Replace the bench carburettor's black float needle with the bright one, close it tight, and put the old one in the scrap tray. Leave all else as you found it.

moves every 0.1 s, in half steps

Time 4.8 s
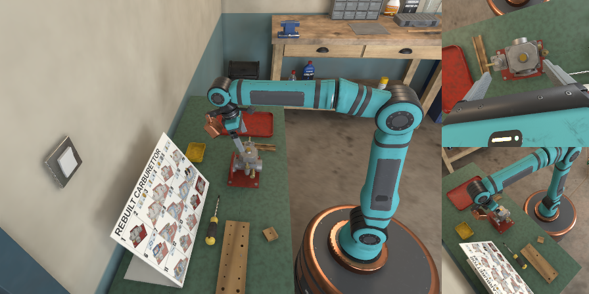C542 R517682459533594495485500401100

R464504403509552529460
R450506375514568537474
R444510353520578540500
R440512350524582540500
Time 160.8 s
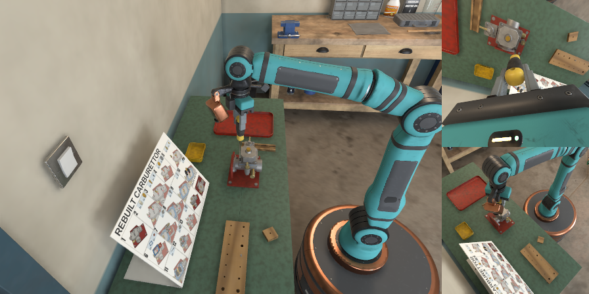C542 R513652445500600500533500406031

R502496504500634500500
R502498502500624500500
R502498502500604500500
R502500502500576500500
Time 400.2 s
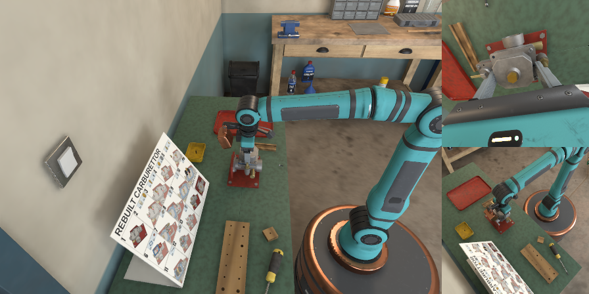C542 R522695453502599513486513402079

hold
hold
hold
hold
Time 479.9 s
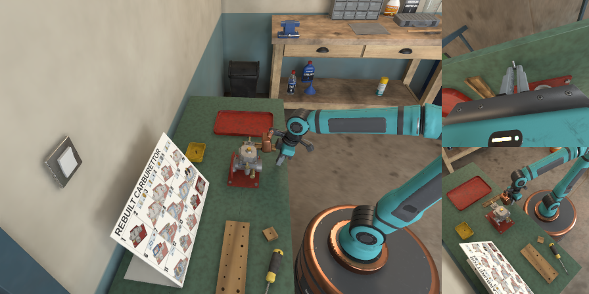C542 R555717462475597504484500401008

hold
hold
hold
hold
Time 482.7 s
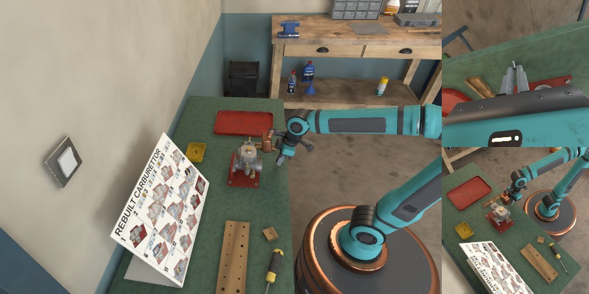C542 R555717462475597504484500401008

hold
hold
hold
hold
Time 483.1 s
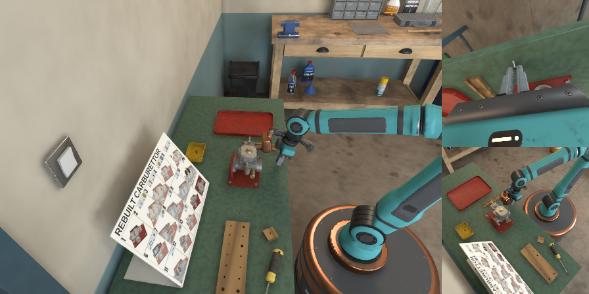C542 R555717462475597504484500401008

hold
hold
hold
hold
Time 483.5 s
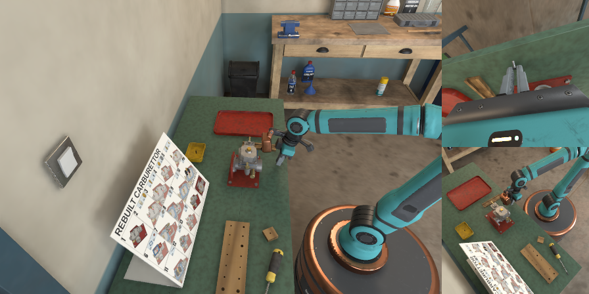C542 R555717462475597504484500401008

hold
hold
hold
R504470500
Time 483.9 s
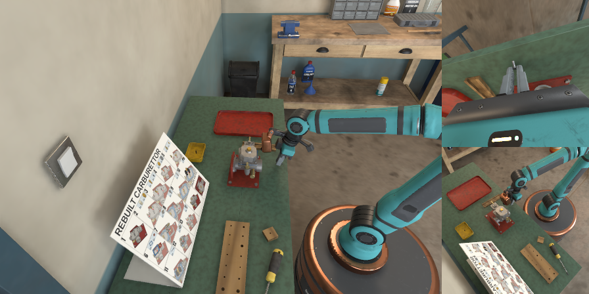C542 R555717462475597504484500401008

R504442500
R498410498500504498500
R486400498497508494500
R462402498497516490500
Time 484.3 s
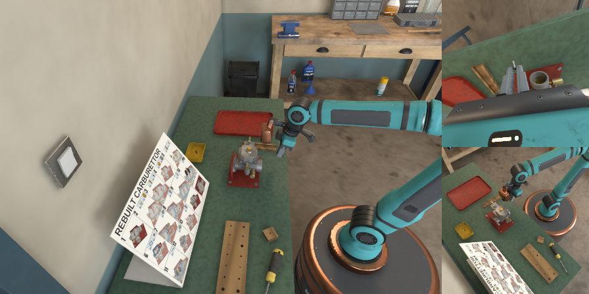C542 R554703462477597504481500402008

R439410498496522484500
R419420499494528481500
R411426497494530479500
R405434496492532479500
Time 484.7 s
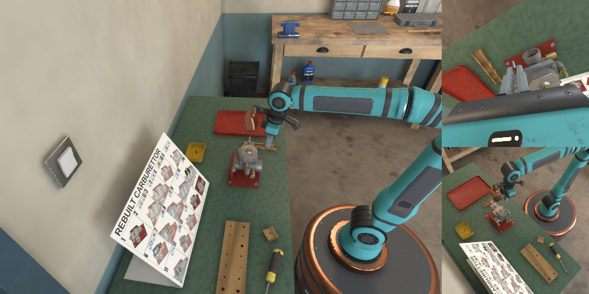C542 R542690462487599504467499406008

R405440496492534479500
R399448495488536477500
R399454497488536477500
R413464495488530481500
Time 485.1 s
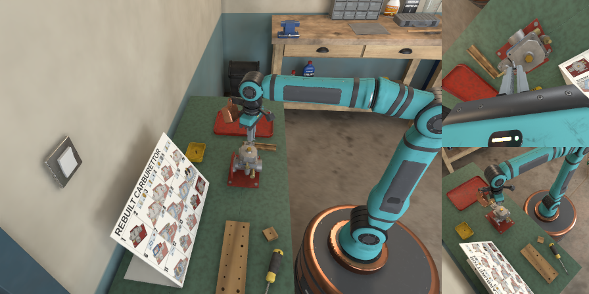C542 R523680461502600498446500416008

R433474497491524487500
R464484498493514493500
R484492500
hold
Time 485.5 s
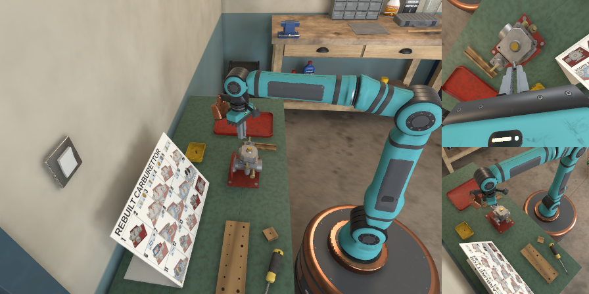C542 R516678461507600494439500421008

hold
hold
hold
hold
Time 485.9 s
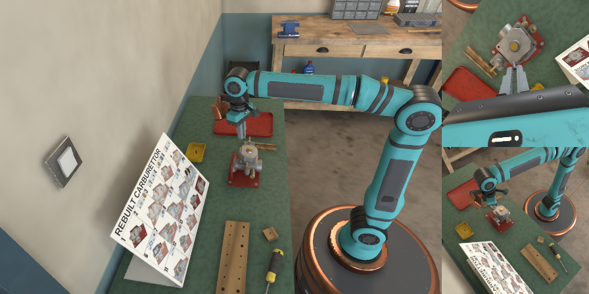C542 R516678461507600494439500421008

hold
hold
hold
hold
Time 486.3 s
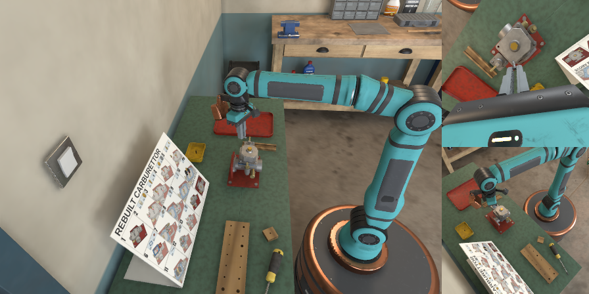C542 R516678461507600494439500421008

hold
hold
hold
hold
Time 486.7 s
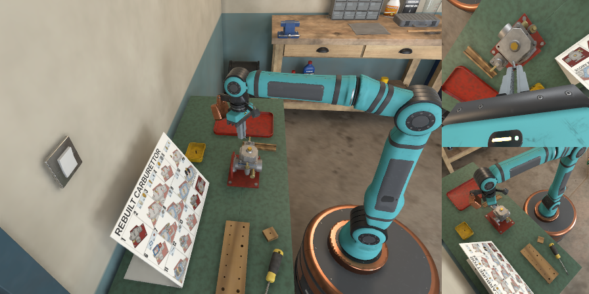C542 R516678461507600494439500421008

hold
hold
hold
hold
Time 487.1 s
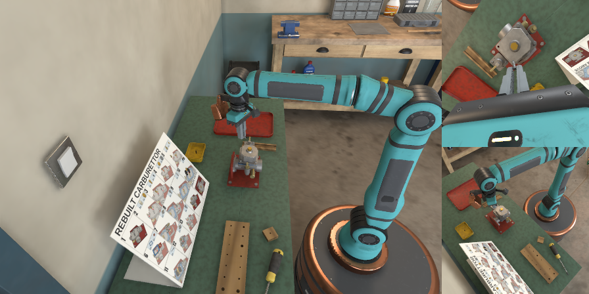C542 R516678461507600494439500421008

hold
hold
hold
hold
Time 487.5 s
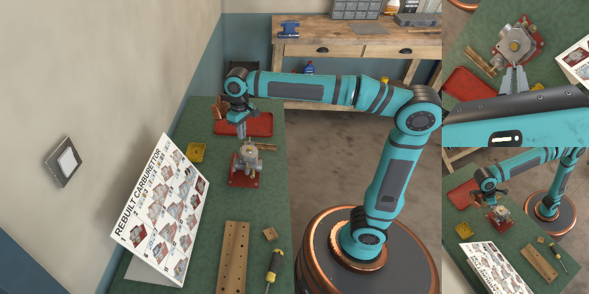C542 R516678461507600494439500421008

hold
hold
hold
hold
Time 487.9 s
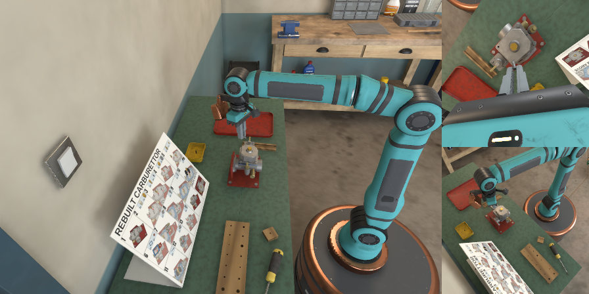C542 R516678461507600494439500421008

hold
hold
hold
hold
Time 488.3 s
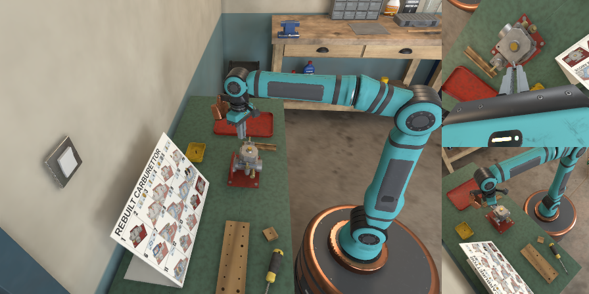C542 R516678461507600494439500421008

hold
hold
hold
hold
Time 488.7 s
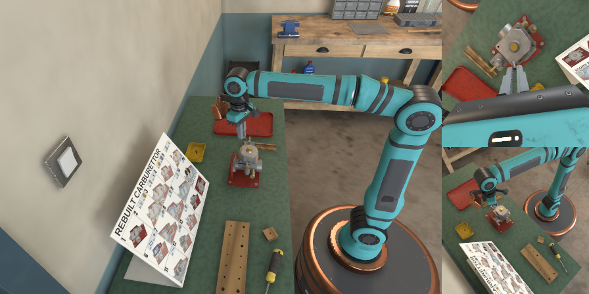C542 R516678461507600494439500421008

hold
hold
hold
hold
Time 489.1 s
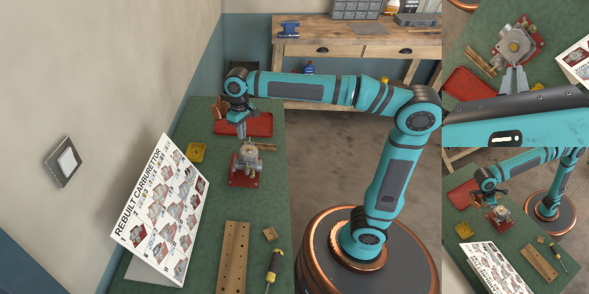C542 R516678461507600494439500421008

hold
hold
hold
hold
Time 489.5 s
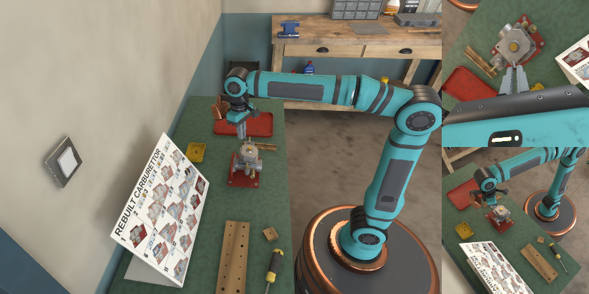C542 R516678461507600494439500421008

hold
hold
hold
hold
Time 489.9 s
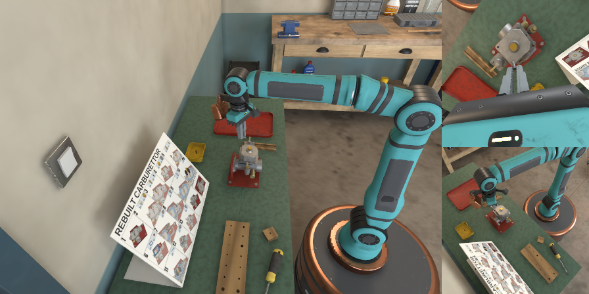C542 R516678461507600494439500421008

hold
hold
hold
hold
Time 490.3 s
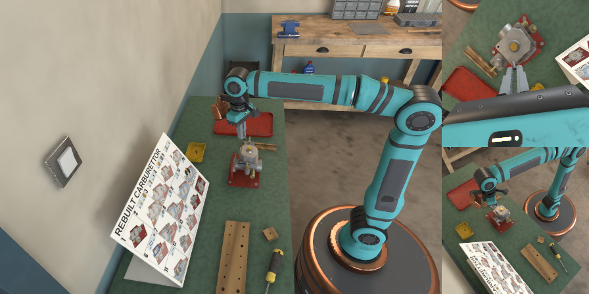C542 R516678461507600494439500421008

hold
hold
hold
hold
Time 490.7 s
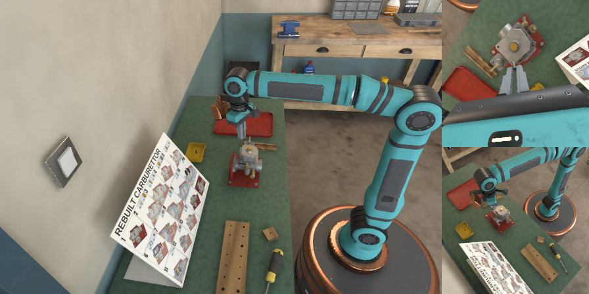C542 R516678461507600494439500421008

hold
hold
hold
hold
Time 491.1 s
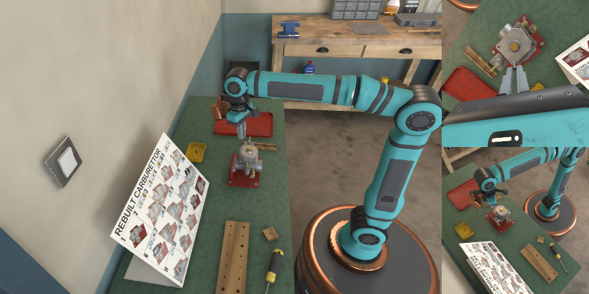C542 R516678461507600494439500421008

hold
hold
hold
hold
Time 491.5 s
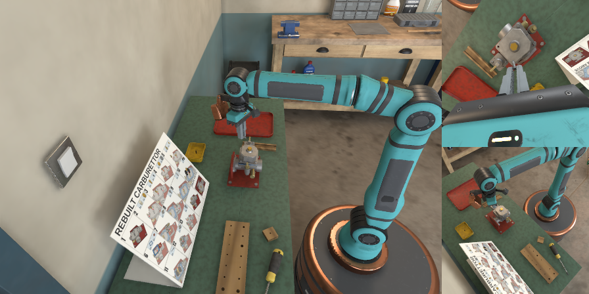C542 R516678461507600494439500421008

hold
hold
hold
hold
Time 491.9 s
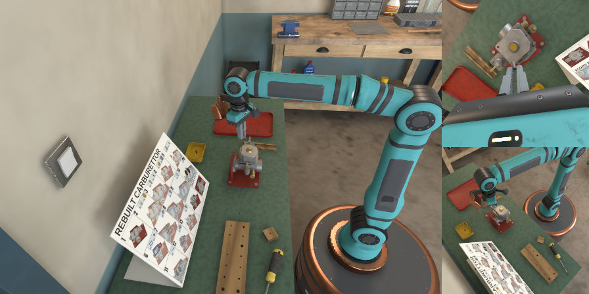C542 R516678461507600494439500421008

hold
hold
hold
hold
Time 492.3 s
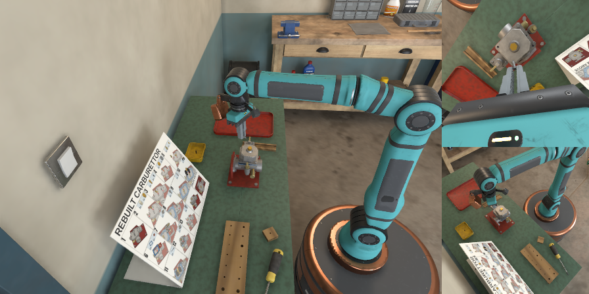C542 R516678461507600494439500421008

hold
hold
hold
hold
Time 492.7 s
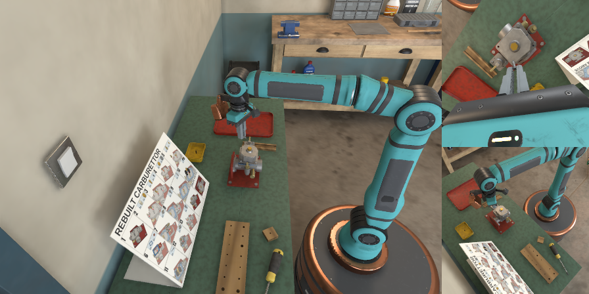C542 R516678461507600494439500421008

hold
hold
hold
hold
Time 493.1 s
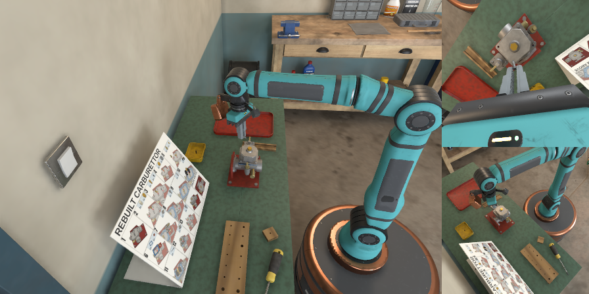C542 R516678461507600494439500421008

hold
hold
hold
hold
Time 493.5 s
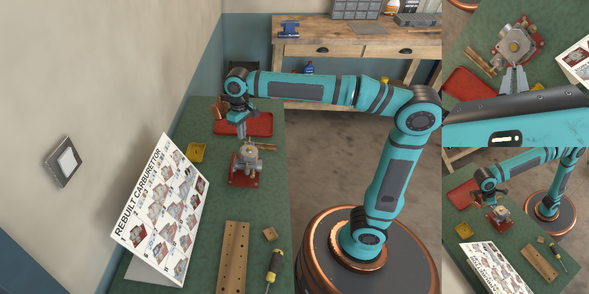C542 R516678461507600494439500421008

hold
hold
hold
hold
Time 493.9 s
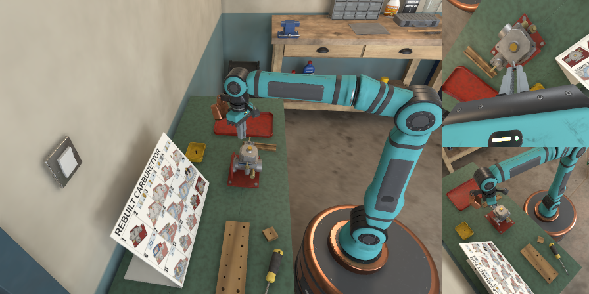C542 R516678461507600494439500421008

R502498498509500513500
R502498496521500526500
R505498493533500541500
R506496495539500548500
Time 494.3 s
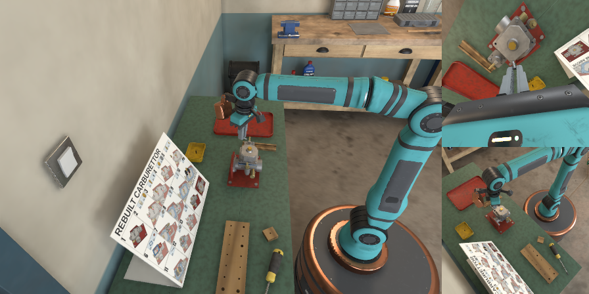C542 R516678460492599507439500421008

R504498496542500554500
R502498496542500558500
R503498494542500558500
R504498496544500558500
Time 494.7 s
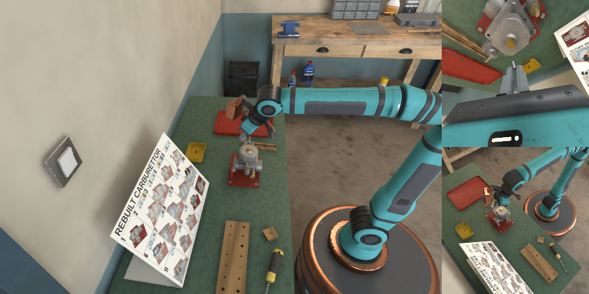C542 R516678460461587530439500421008

R505498493542500554500
R505502493537500548500
R505512491526498533500
R505522491514498519500
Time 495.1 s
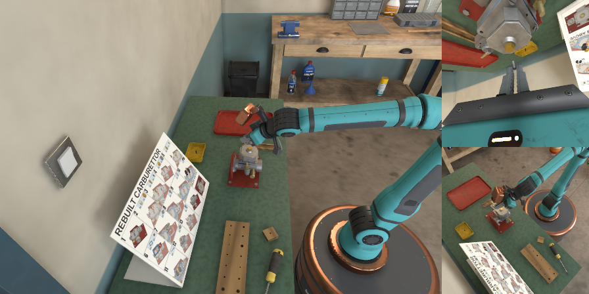C542 R517680459441566546439500421008

R505524493
R508520495
R510510495
R511502493
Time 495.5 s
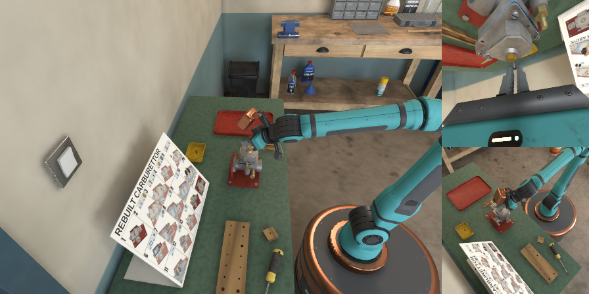C542 R518683458440565547439500421008

R511498493
R511496493
R511498493498500498500
R511498493496500496500
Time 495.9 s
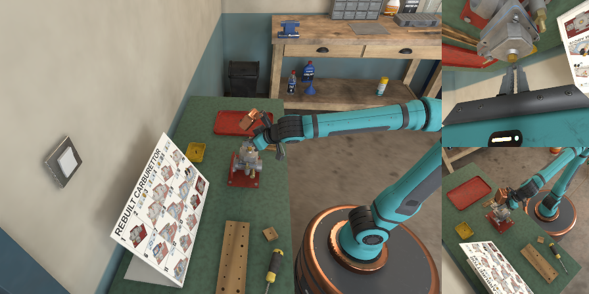C542 R519683457440565546439500421008

R508498495495500494500
R504498498493500493500
R504498498493500491500
R504498498493500491500
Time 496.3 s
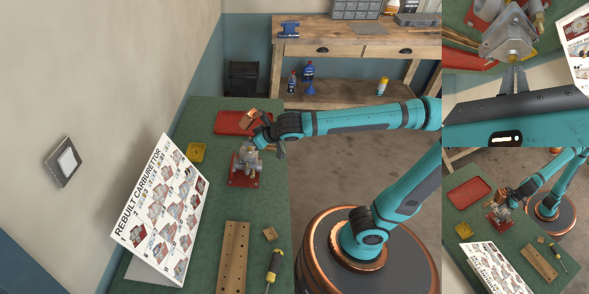C542 R519683457442569544439499421008

R504498498493500491500
R504498498493500491500
R504498498493500491500
R504498498495500490500
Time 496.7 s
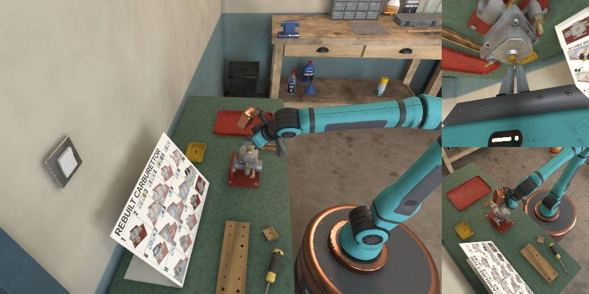C542 R520683456446574541439500421008

R504498500493500491500
R504498500491500489500
R502500500486502483500
R502500500484502478500
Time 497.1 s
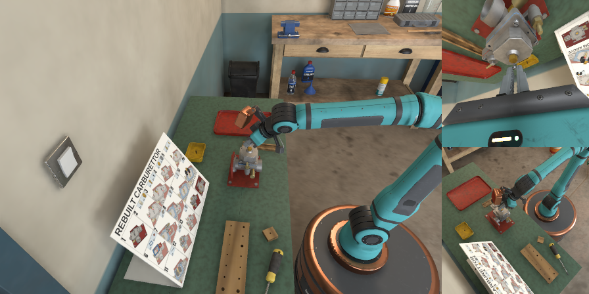C542 R520683456452580537439500421008

R500500498479500472500
R502500498477498470500
R502500500477500470500
R502500500477500470500
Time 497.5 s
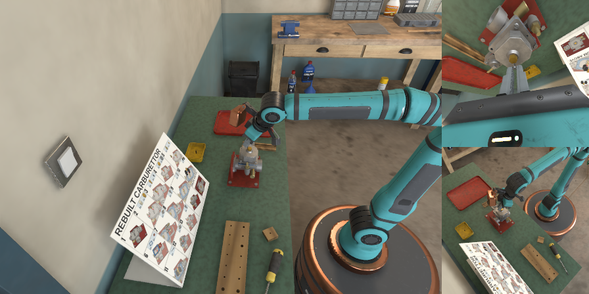C542 R520683456467591525439500421008

R502500500477500470500
R502500500477500468500
R502500500477500468500
R502500498477500468500
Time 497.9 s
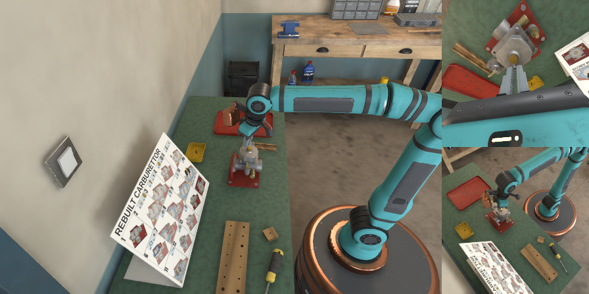C542 R520684456485598511439500421008

R504500498477500470500
R504500498477500470500
R504500500477500470500
R502500500477500470500
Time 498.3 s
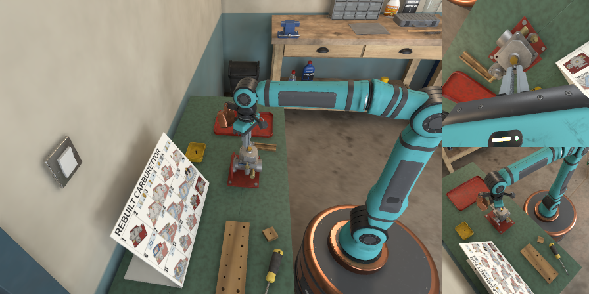C542 R520684456503600497439500421008

R502500500479500472500
R504500498481500476500
hold
R504498500493500493500
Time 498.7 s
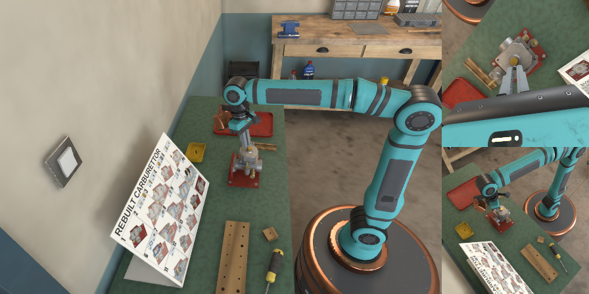C542 R520685456516598488439500421008

hold
R502498500
hold
hold
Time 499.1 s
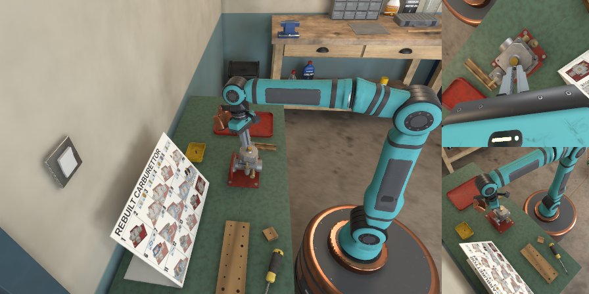C542 R520685456516598487439499421008

hold
hold
hold
hold
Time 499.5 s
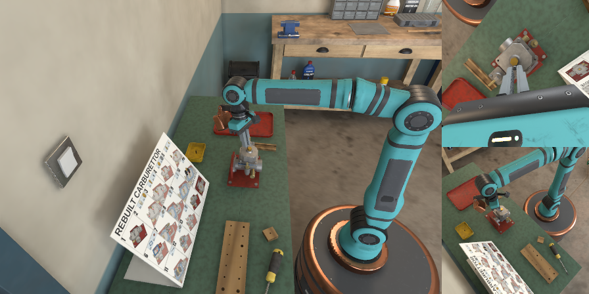C542 R520685456516598487439500421008

hold
hold
hold
hold
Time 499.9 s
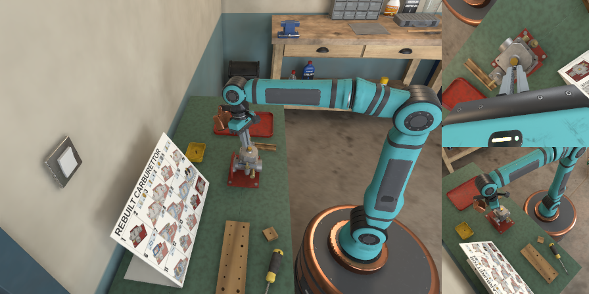C542 R520685456516598487439500421008

hold
hold
hold
hold
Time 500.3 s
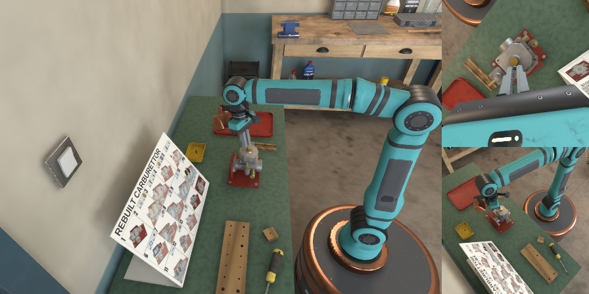C542 R520685456516598487439500421008

hold
hold
hold
hold
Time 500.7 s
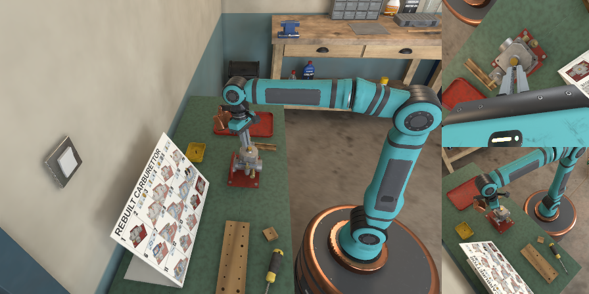C542 R520685456516598487439500421008

hold
hold
hold
hold
